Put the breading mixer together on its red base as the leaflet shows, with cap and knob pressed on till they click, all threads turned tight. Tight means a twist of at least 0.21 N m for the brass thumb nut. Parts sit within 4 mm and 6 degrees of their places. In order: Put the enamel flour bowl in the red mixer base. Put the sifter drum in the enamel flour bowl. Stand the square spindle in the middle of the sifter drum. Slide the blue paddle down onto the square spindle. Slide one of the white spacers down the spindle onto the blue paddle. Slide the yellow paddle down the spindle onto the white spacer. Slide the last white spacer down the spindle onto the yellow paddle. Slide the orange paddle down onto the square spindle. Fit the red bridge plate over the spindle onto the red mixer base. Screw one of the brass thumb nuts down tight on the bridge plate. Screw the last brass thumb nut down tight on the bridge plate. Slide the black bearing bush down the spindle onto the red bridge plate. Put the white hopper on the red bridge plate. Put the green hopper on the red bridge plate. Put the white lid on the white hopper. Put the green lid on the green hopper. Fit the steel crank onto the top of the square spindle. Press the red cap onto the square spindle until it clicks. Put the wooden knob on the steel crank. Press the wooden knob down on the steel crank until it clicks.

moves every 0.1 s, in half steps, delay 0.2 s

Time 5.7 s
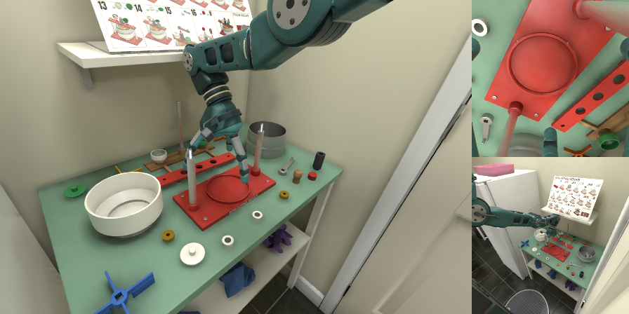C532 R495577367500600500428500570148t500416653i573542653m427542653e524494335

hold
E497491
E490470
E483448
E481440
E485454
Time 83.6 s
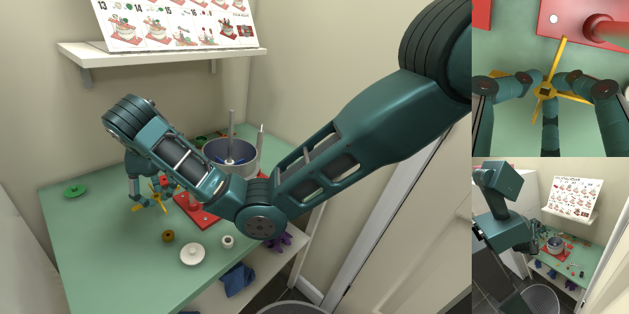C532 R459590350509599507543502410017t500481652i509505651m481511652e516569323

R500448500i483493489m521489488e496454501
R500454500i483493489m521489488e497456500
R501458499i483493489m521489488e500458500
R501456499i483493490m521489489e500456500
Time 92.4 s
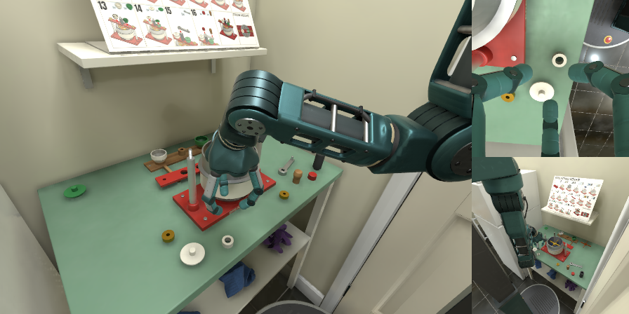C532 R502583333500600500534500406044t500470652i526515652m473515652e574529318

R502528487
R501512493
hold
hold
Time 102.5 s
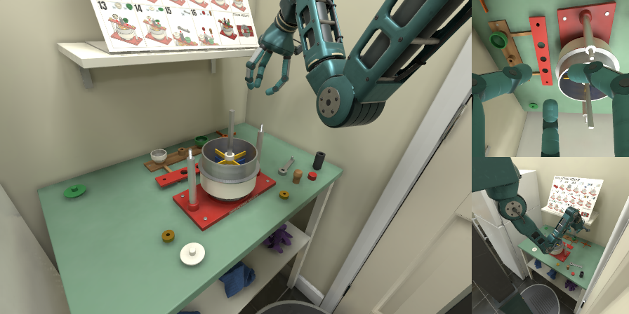C532 R518541409472596495510498400043t500469652i526515652m474515652e553531349

R500542500e500542500
R500540500e499542501
R500542500e500542500
R500542500e500542500
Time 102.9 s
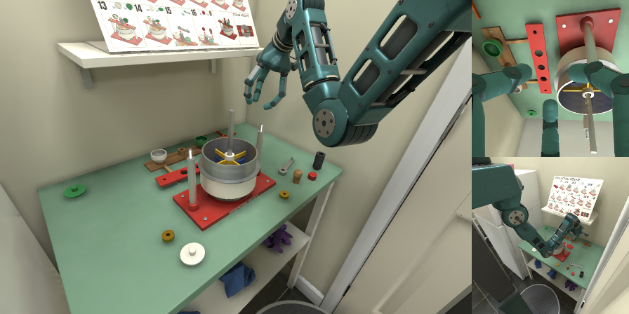C532 R518551409472596495510498400043t500469652i526515652m474515652e553540348

R500542500e500542500
R500544500e500544500
R500542500e499544501
R500542500e499544501
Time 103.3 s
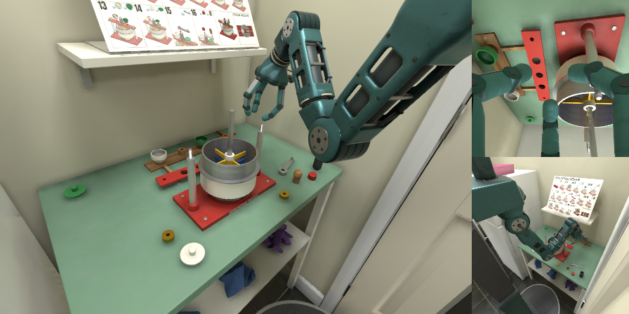C532 R518560409472596495510498400043t500469652i526515652m474515652e553549348

R500542500e500544500
R500544500e500544500
R500546500e499544499
R500544500e500544500
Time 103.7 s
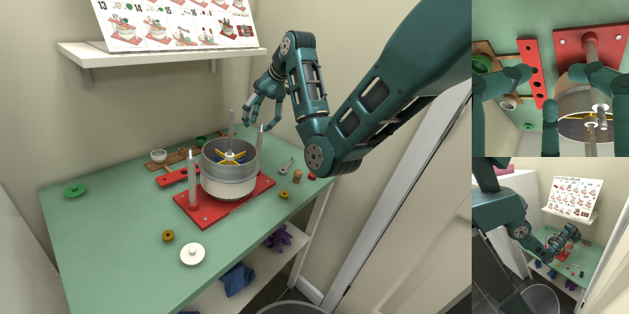C532 R518569409472596495510498400043t500469652i526515652m474515652e553558348

R500542500e500544500
R500542500e500544500
R500542500e500544500
R500542500e500544500
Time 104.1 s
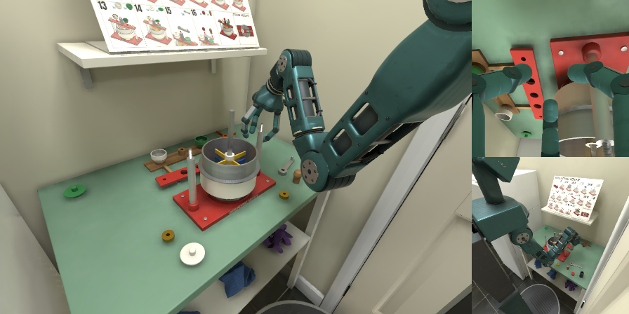C532 R518578409472596495510498400043t500469652i526515652m474515652e553567348

R500536500e499542504
R500528500e496538507
R500518500e497524506
hold
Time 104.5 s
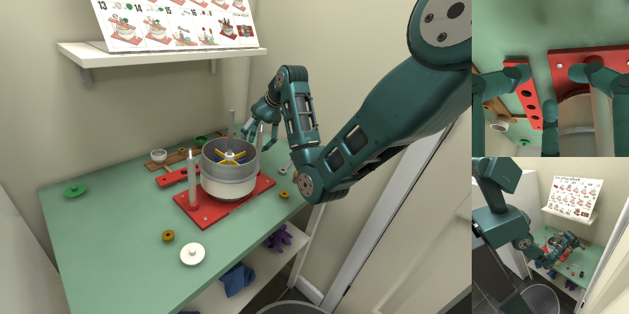C532 R518586409472596495510498400043t500469652i526515652m474515652e553576349

hold
hold
hold
R500502503
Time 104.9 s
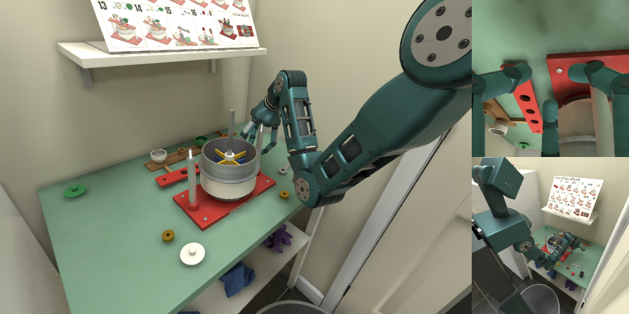C532 R518588409472596495510498400043t500469652i526515652m474515652e553577349

R503504525499500501500
R507504552497500503500
R509508581494502506500
R510510599494502508500
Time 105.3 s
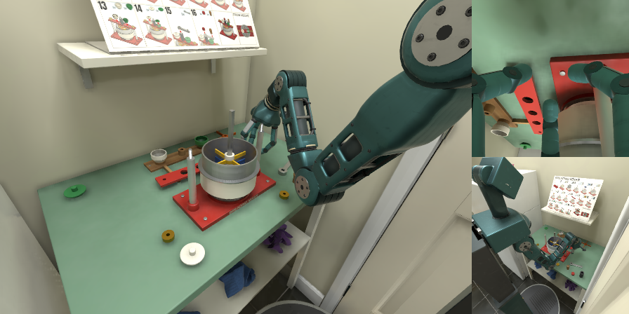C532 R519588414471596494510497401043t500469652i526515652m474515652e553576353

R510510608494502508500
R509510612496502507500
R499512610497504503500
R485514607499504499500
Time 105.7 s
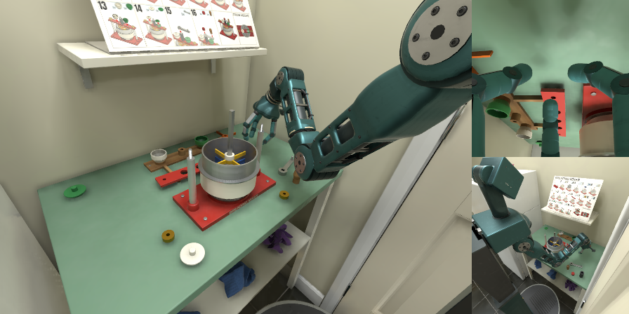C532 R521591436466594489509492401043t500469652i526515652m474515652e554567368

R461516594504506490500
R438518577509508480500
R420518547514510472500
R413516526516510468500
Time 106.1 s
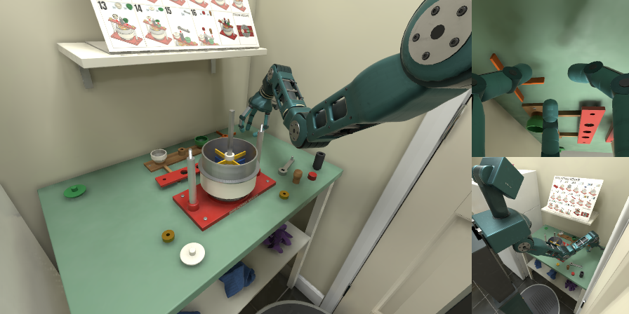C532 R514594456472595490505491400044t500469652i526515652m474515652e547553381

R419514512516508470500
R431510509514506475500
R449510505513506482500
R465506504510504487500
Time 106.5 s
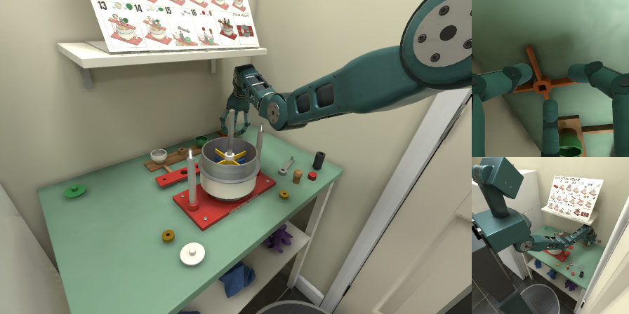C532 R499597460492600501498500400044t500469652i526515652m474515652e532544383

R482504501504502493500
hold
R499500501
hold
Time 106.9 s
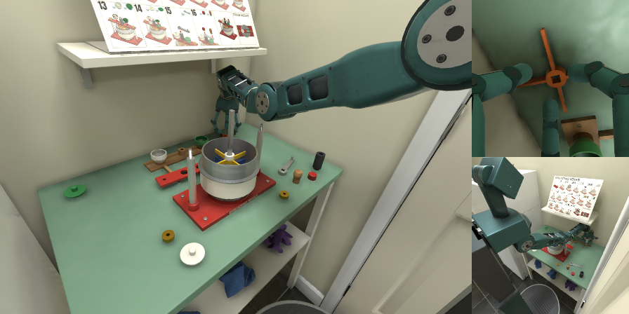C532 R494598461498600505496505400044t500469652i526515652m474515652e527540383

R500500500
R500502500
R501514499
R500524497
